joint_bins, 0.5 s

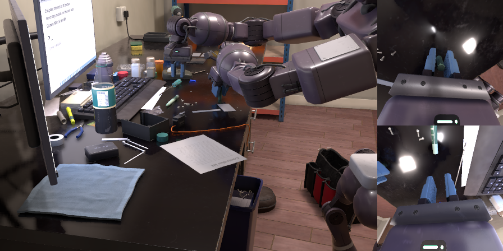R joints 95 60 -42 80 -107 98 -47, 837 -272 835, 2 3 -100, 99 -12 2, 22. L joints 108 19 -67 83 -122 72 -154, 684 -226 780, 20 -37 -91, -87 -50 1, 21. Torso joints 68. Camera 742 1308 1247, 3 -93 -37, -100 -3 0

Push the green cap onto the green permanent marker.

128 128 128 128 128 128 128 60 128 128 128 128 128 128 128 0 128
